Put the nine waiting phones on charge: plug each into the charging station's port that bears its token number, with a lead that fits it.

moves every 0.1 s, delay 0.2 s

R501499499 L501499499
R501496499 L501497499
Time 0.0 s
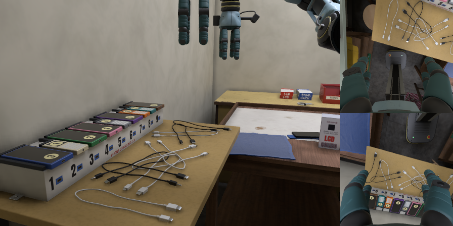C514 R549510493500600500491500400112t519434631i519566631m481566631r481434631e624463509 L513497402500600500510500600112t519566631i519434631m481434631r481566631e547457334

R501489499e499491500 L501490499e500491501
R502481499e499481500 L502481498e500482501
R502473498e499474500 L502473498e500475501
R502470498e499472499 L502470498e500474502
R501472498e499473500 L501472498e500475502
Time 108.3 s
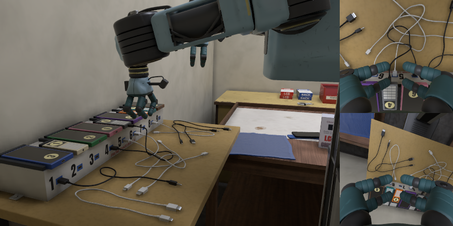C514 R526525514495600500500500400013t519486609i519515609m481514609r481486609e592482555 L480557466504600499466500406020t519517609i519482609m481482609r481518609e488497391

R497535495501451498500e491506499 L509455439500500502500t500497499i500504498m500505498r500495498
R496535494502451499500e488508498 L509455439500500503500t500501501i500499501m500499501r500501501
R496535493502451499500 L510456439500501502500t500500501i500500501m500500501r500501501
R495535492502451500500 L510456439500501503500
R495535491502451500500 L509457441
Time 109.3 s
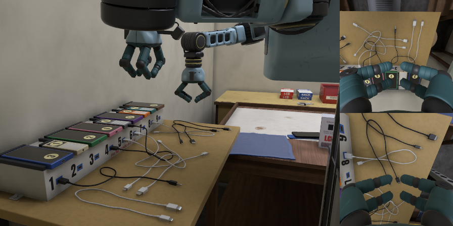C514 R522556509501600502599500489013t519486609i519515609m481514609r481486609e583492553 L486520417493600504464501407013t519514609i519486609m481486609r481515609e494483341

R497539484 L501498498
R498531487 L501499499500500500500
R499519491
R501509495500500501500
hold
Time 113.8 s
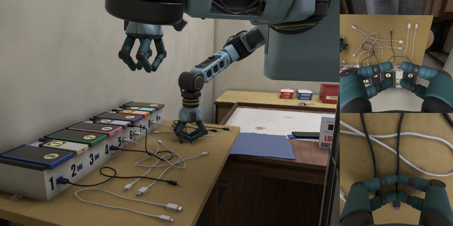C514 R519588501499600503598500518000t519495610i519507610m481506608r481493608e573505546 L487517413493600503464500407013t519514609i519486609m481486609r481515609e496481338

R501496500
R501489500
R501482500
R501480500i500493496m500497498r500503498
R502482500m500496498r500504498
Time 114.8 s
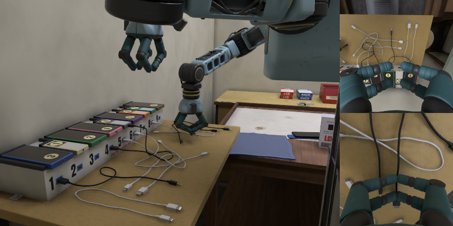C514 R519580501499600503598500517000t519495610i519507610m481506608r481494608e574502548 L486517413493600503464500407013t519514609i519486609m481486609r481515609e496481338

Rt500507494i500489492
R497500501500503500500m500492494r500508494
R492499502500507500500i500488491m500492493
R487497504500517500500t500508494r500509493
R484495506501528500500
R485494505501538501500
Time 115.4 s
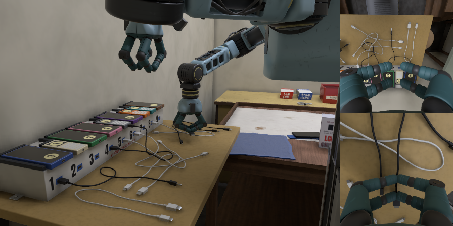C514 R518580501500600503599500514000t519495610i519507610m481506608r481494608e573502548 L487517413493600503464500407013t519514609i519486609m481486609r481515609e496481338

R486493505502545500500t500509492i500486488m500489491r500511491e490502495
R488493503502549500500e490501495
R487493502502550500500i500485487m500488490r500512490
R487494501501550500500t500510492
R486495500501550499500t500510491i500484486m500488489r500512489
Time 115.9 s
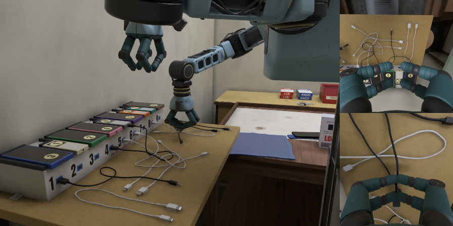C514 R511578504502600504592500460000t519496609i519507610m481505608r481494608e569503546 L486517413493600503464500407013t519514609i519486609m481486609r481515609e496481338

R485497499501550499500m500487489r500513489
R484499498501550499500t500511490i500483485m500487488r500513488
R483501498500550499500m500486487r500514487
R482501498500550499500i500482484
R481502499500547499500t500512489i500482483m500485486r500515486e487505489
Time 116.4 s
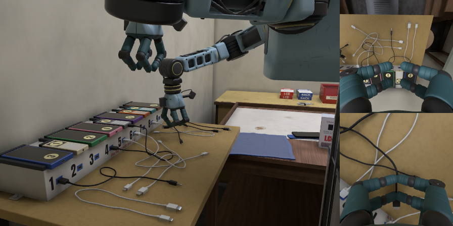C514 R505576504507600503540500408000t519496609i519507610m481505608r481494608e565505542 L486517413493600503464500407013t519514609i519486609m481486609r481515609e496481338

R480503499500543500500
R479505501500533500500i500481482m500484485r500516485
R480506503500522500500t500513488
R485506504500511500500i500480481m500484484r500516484
R490504503t500513487i500480480m500483483r500517483
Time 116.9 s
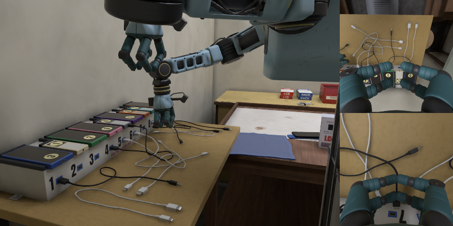C514 R496578504509600497474499404000t519496609i519507610m481505608r481494608e559508538 L486517413493600503464500407013t519514609i519486609m481486609r481515609e496481338

R495502502t500514487
Ri500479479m500482482r500517482
R500499500500500501500
R501499500
hold
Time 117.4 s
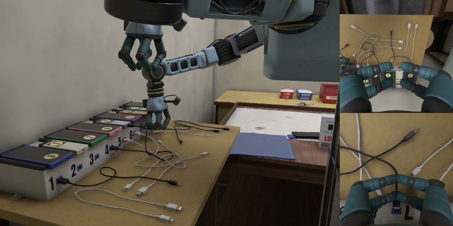C514 R491580505509600496464499407000t519496609i519507610m481505608r481494608e556509535 L486517413493600503464500407013t519514609i519486609m481486609r481515609e496481338

hold
R500500500501500499500
R498500500
R497499501502500498500
R496499502
R497499502
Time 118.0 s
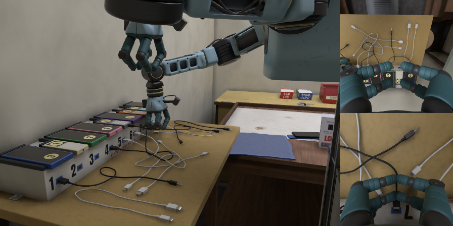C514 R491580505509600497464500407000t519496609i519507610m481505608r481494608e556509534 L486517413493600503464500407013t519514609i519486609m481486609r481515609e496481338

R497500501
hold
R499499501
Rr500518482
hold
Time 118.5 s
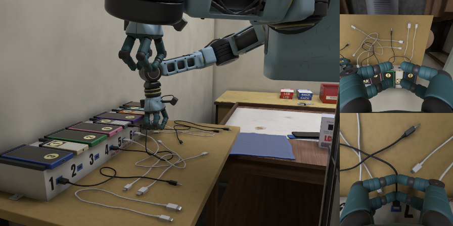C514 R489580506510599498464502407000t519496609i519507610m481505608r481494608e554509533 L487517413493600503464500407013t519514609i519486609m481486609r481515609e496481338

hold
R499499501
R497498502
R495498503500500499500
R493498503
R492499503
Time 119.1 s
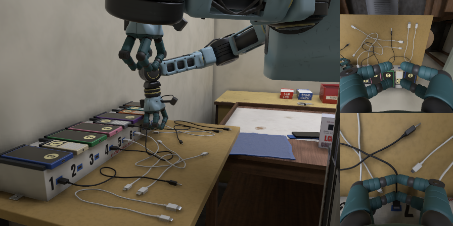C514 R489580506511599498464502407000t519496609i519507610m481505608r481494608e554509533 L487517413493600503464500407013t519514609i519486609m481486609r481515609e496481338

R492499503
hold
hold
hold
hold
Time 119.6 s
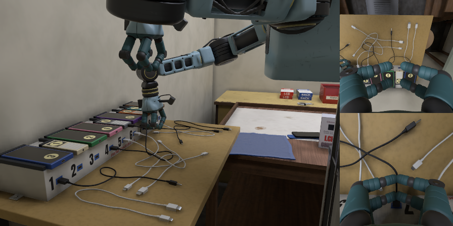C514 R488580506512599498464502407000t519496609i519507610m481505608r481494608e552509531 L487517413493600503464500407013t519514609i519486609m481486609r481515609e496481338

R498499501t500511488i500482481m500485484r500515484
R499499501t500500495i500494491m500497493r500504493
R500499500t500487499i500510498m500512499r500488499
R502499500t500483500i500517500m500518501r500483501
R503499499t500484502i500518502m500520503r500481503 L501499500
Ri500511502m500513502r500486502 L502498500
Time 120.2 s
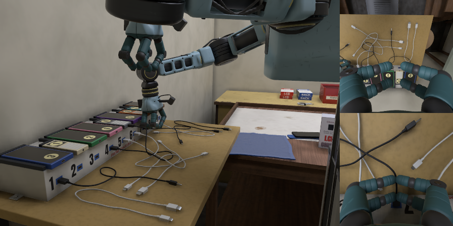C514 R487580506511599498464502407004t519489607i519509607m481509606r481491606e552509531 L486517413493600503464500407013t519514609i519486609m481486609r481515609e496481338

R504498499500500501500m500505501r500495501
R504495499501500502500t500499500m500500501 L502499501
R505488498501500503500m500499500 L502504507500502500500
R507480498501500503500m500499500r500501500 L503510516500505499500e491501513
R513469498501500503500 L505520530499509499500
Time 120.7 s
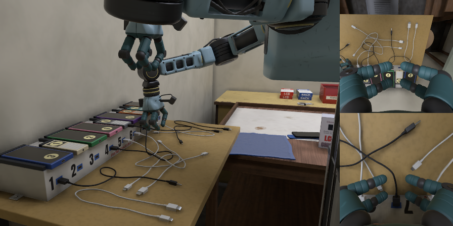C514 R488579506510599499464502407030t519477609i519523609m481524609r481476609e553509532 L486517414493600503464500407013t519514609i519486609m481486609r481515609e496481338

R520459499501500503500t500505500i500495500m500495500r500505500 L507529543499512499500
R528450505501500503500r500505500e522479526 L509536553499514498500
R534445513501500503500t500505500i500495500m500495500r500505500 L510539558499515498500
R540444522500500502500t500505500i500495500m500495500r500505500 L510541560499516498500
R543446528500500502500t500501500i500499500m500499500r500501500 L510541560499517499500
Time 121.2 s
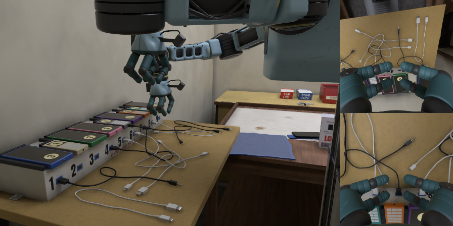C514 R495563506504600501464502407023t519481609i519519609m481520609r481480609e560504540 L489528429496600502451500413013t519514609i519486609m481486609r481515609e490484350

R545447532500500502500t500503498i500494497m500494497r500506497 L509541560500517499500
R545447533501500503500t500502500i500498500m500497500r500503500 L509541560500517499500
R545447533501500503500t500503498i500495497m500495497r500505497 L509541560500517499500e504516561
R545447533501500503500t500506497i500492495m500492495r500508495 L509541559500516499500e509515561
R544449532500500502500t500500501i500500501m500501501r500500501 L508542557500515499500e514514559
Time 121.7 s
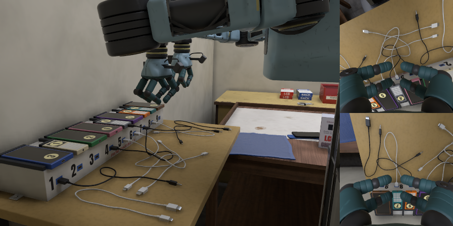C514 R513540518498600502464501407013t519485608i519514608m481514608r481486608e580493552 L493545455500600499431499428013t519514609i519486609m481486609r481515609e485493377

R541452530500500502500 L507543553500514499500
R532461523 L505545545500510500500
R523472516500500501500i500503502 L503545536501507501500
R513484508 L501540526
L500532517
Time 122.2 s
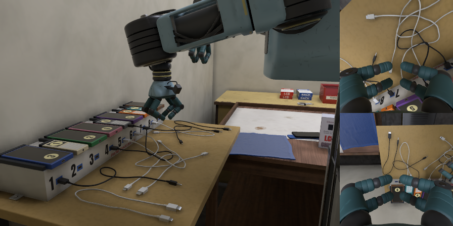C514 R530520531493600502464500407011t519486609i519513609m481514609r481487609e603482555 L496564478502600496418500443013t519514609i519486609m481486609r481515609e492499402

R502497499 L500521509
Rr500499500
L500504500
hold
hold
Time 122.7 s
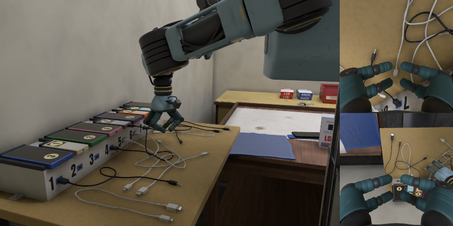C514 R532517533493600502464500407013t519486609i519515609m481515609r481486609e607481554 L496575485501600497417500445013t519514609i519486609m481486609r481515609e499505411

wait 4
R500499498 L500499498
hold
hold
hold
L501504498499500499500
L501510498498500498500
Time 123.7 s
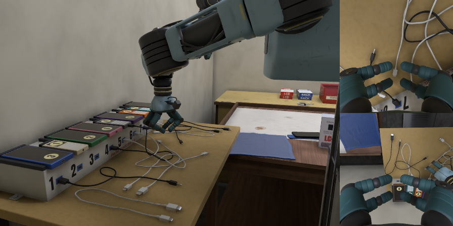C514 R532517533493600502464500407013t519486609i519515609m481515609r481485609e606481554 L496575485501600498417500445013t519514609i519486609m481486609r481515609e498505411

L501519498496500497500
L501524498495499496500
L501525498496499497500
L501521499497500498500
L501515499
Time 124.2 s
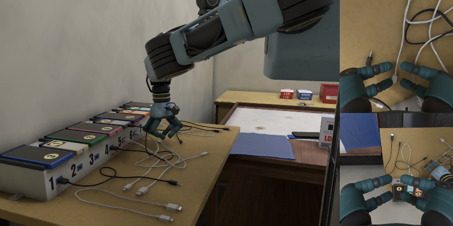C514 R532517533493600502464500407013t519486609i519515609m481515609r481485609e606481554 L496582484505600493417500444013t519514609i519486609m481486609r481515609e502507414

L501509498500500500500
L501504498
hold
hold
Lt500495500i500505500m500505500r500495500
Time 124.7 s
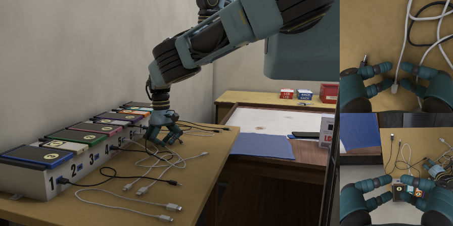C514 R532517533493600502464500407013t519486609i519515609m481515609r481485609e606481554 L496587484506599491417500444013t519514609i519486609m481486609r481515609e506510417

hold
L501500499t500495500m500505500r500495500
Lt500495500i500505500m500505500r500495500
Lt500495500i500505500m500505500r500495500
Lt500495500i500505500m500505500r500495500
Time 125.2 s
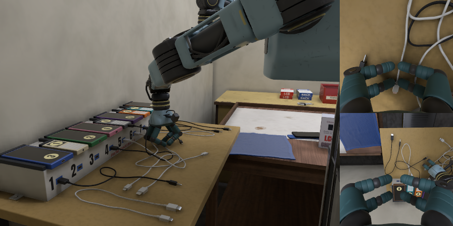C514 R532517533493600502464500407013t519486609i519515609m481515609r481485609e606481554 L496588484506599491417500444003t519509609i519490609m481490609r481510609e506510417

Lt500495500i500505500m500503500r500500501
L500500498t500494500i500505500m500499500r500501500
Lt500495499i500506499
L500501498i500507498
Lt500495495i500507494m500506497r500495497
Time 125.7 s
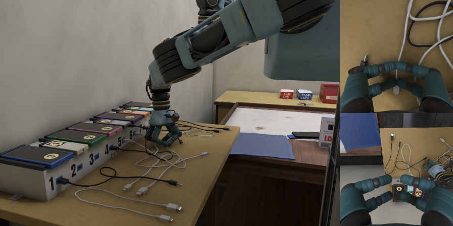C514 R532517533493600502464500407013t519486609i519515609m481515609r481485609e606481554 L496587484506599491417500444000t519504611i519493611m481493609r481508609e506510417

hold
hold
L501498499
L501495499
L500488499
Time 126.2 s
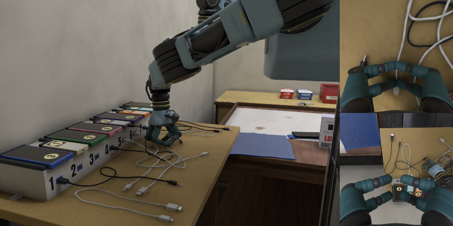C514 R532517532493600502464500407013t519486609i519515609m481515609r481485609e606481554 L496588484506599491417500444000t519504610i519493611m481495609r481507608e506510417

L500481498
L501479498i500508495m500504497r500495497
L501482498t500495496i500508494m500505496
L501489498i500509493r500494496
Lt500494495m500506495
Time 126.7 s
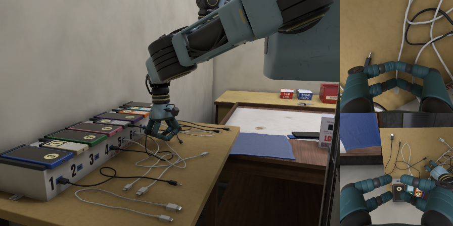C514 R532517533493600502464500407013t519486609i519515609m481515609r481485609e606481554 L496582484506599491417500444000t519504610i519493611m481495609r481507609e503508415

L501498499i500510493m500507495r500493495
Lt500493494i500510492m500507494
Li500511492m500508494r500492494
Li500512491m500508493r500491493
Lt500492494m500509493
Li500513490m500509492r500490492
Lt500492493m500510492
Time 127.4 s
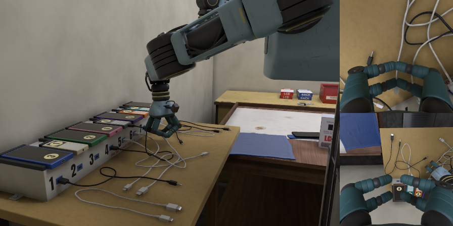C514 R532517533493600502464500407013t519486609i519515609m481515609r481485609e606481554 L496580484506599491417500444000t519503610i519493610m481495609r481507609e503507415

Lt500491493i500514489m500511491r500489491
Lr500489491
Lt500491492i500515488m500511490r500488490
Lt500490492m500512490
Lt500490491i500515487m500512489r500487489
Li500516486m500513489
Lm500513488r500486488
Lt500489490i500517485m500514487
Li500517484r500485487
Li500518484m500515486r500485486
Li500518483
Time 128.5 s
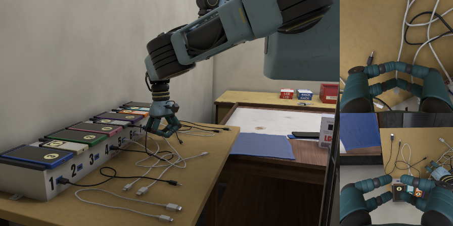C514 R532517533493600502464500407013t519486609i519515609m481515609r481485609e606481554 L496580484506599491417500444000t519503609i519494610m481495609r481506609e503507415

Lt500488489m500516485r500484485
Li500519482m500516484
Lr500483484
Lt500487488i500520481m500517483r500483483
Li500520480m500517482
Lm500518482r500482482
Lt500486487i500521479m500518481r500482481
Lr500481481
hold
L501498499
L501493499500499500500e498494501
L500486500500496501500
L499476502500491501500
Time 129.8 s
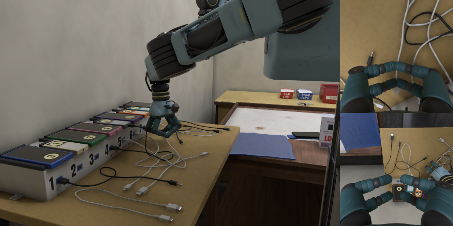C514 R532517533493600502464500407013t519486609i519515609m481515609r481485609e606481554 L496580484506599491417500444000t519503609i519494610m481495609r481506609e503507415

L498470503500484500500
L496469504499475498500
L493473505497468495500
L490480506496465494500
L488488506496467494500
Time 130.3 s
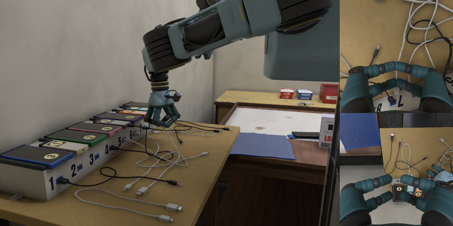C514 R532517533493600502464500407013t519486609i519515609m481515609r481485609e606481554 L495570486507599492428500431000t519503609i519494610m481495609r481506609e500502415

L487497506498475495500
L486503505499485497500
L489505503
L492503501
hold
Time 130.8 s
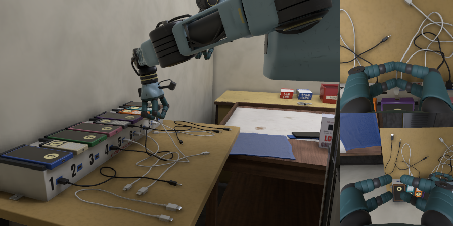C514 R532517533493600502464500407013t519486609i519515609m481515609r481485609e606481554 L490566489519598493463500407000t519503609i519494610m481495609r481506609e505500421

L499500499
hold
hold
hold
L501499498
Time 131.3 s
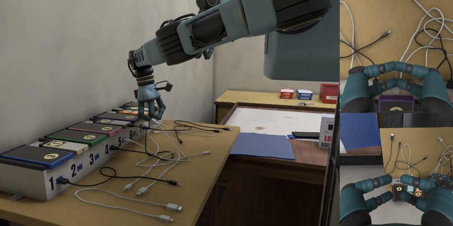C514 R532517533493600502464500407013t519486609i519515609m481515609r481485609e606481554 L488567490519598493464500407000t519503609i519494610m481495609r481506609e507499424

hold
hold
hold
hold
hold
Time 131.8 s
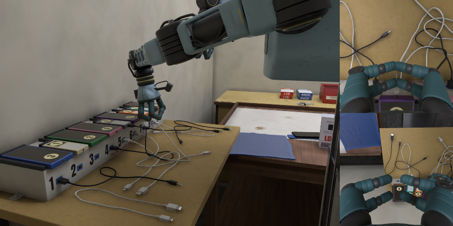C514 R532517533493600502464500407013t519486609i519515609m481515609r481485609e606481554 L488567490519598493464500407000t519503609i519494610m481495609r481506609e507499424

hold
hold
hold
hold
hold
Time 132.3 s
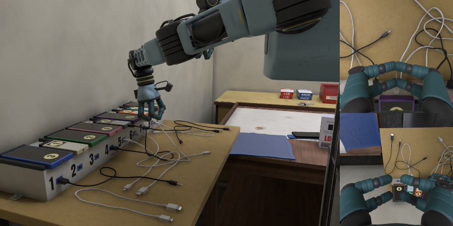C514 R532517533493600502464500407013t519486609i519515609m481515609r481485609e606481554 L488567490519598493464500407000t519503609i519494610m481495609r481506609e507499424

hold
hold
L500499498502500500500
L499499498504500499500
L497499498
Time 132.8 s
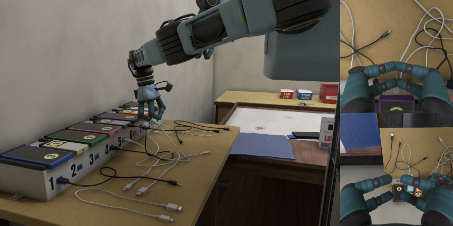C514 R532517533493600502464500407013t519486609i519515609m481515609r481485609e606481554 L488567490519598493464500407000t519503609i519494610m481495609r481506609e507499424

L496499499503500499500
L497499500
L498499500
hold
hold
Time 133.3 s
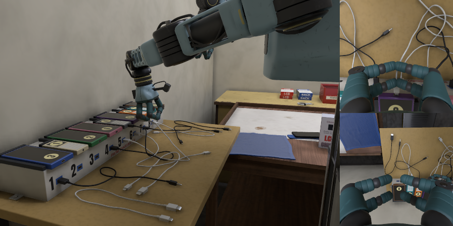C514 R532517532493600502464500407013t519486609i519515609m481515609r481485609e606481554 L486567490520598497464504407000t519503609i519494610m481495609r481506609e506500423

L499499498
hold
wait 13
L499499499
L497499499
L495499500
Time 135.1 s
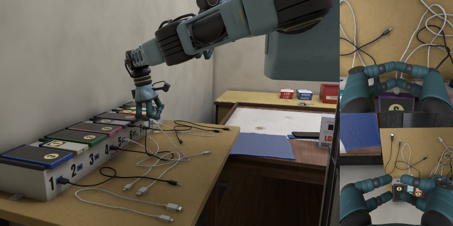C514 R532517532493600502464500407013t519486609i519515609m481515609r481485609e606481554 L486567491520598497464505407000t519503609i519494610m481495609r481506609e507500424

L494499500
L495499499500500500500
hold
hold
hold
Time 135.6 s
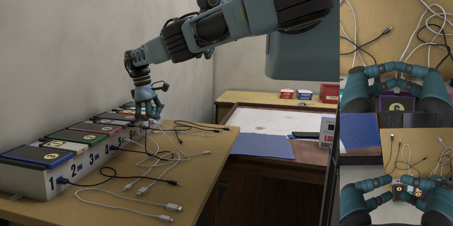C514 R533517532493600502464500407013t519486609i519515609m481515609r481485609e606481554 L485567491521598497464505407000t519503609i519494610m481495609r481506609e510498427

hold
hold
hold
hold
hold
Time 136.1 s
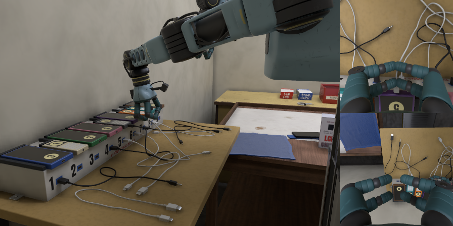C514 R532517532493600502464500407013t519486609i519515609m481515609r481485609e606481554 L485567491520598497464505407000t519503609i519494610m481495609r481506609e510498427

L499499498
Li500521478
hold
hold
hold
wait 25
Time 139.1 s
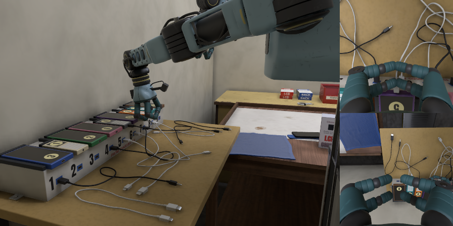C514 R532517532493600502464500407013t519486609i519515609m481515609r481485609e606481554 L485567491520598497464505407000t519503609i519494610m481495609r481506609e510498427

hold
hold
hold
hold
hold
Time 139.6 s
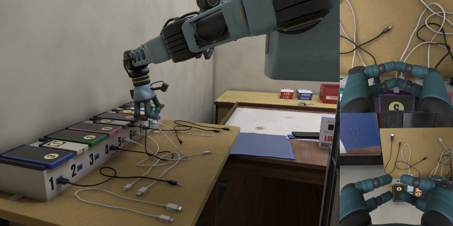C514 R532517532493600502464500407013t519486609i519515609m481515609r481485609e606481554 L485567491520598497464505407000t519503609i519494610m481495609r481506609e510498427

hold
hold
hold
hold
hold
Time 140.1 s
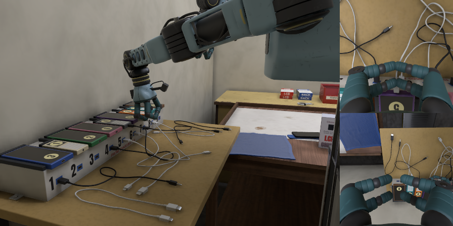C514 R532517532493600502464500407013t519486609i519515609m481515609r481485609e606481554 L485567491520598497464505407000t519503609i519494610m481495609r481506609e510498427

hold
hold
hold
hold
hold
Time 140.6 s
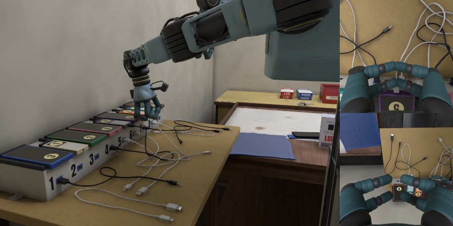C514 R532517532493600502464500407013t519486609i519515609m481515609r481485609e606481554 L485567491520598497464505407000t519503609i519494610m481495609r481506609e510498427

hold
hold
hold
hold
hold
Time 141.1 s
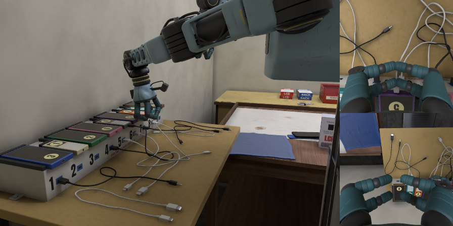C514 R532517532493600502464500407013t519486609i519515609m481515609r481485609e606481554 L485567491520598497464505407000t519503609i519494610m481495609r481506609e510498427

hold
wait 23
R501502498500505500500 L500499498t500490489i500517482m500515484r500485484
R502505497500512499500 L502499497t500502496i500504492m500502493r500497493
R503511495500524499500 L504499496t500513499i500488498m500487499r500512499
R505516493500534499500 L506499495t500516501i500483501m500482501r500517501
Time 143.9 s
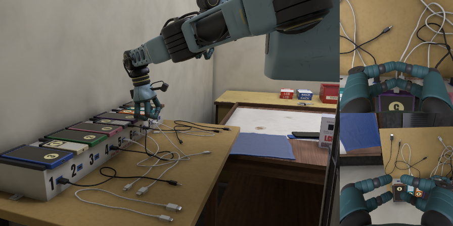C514 R533518532493600503459500409013t519486609i519515609m481515609r481485609e606481554 L485567491520598497464505407000t519504608i519494609m481495608r481506608e510498427

R506519492500542499500 L507498496i500484502m500481502r500519502
R507521491499546499500 L506498496t500510501m500489501r500511501
R506521492499547499500 L504497497m500496500r500504500
R505522493498548500500 L503495497501500501500
R503522495498548500500 L503490496502500504500
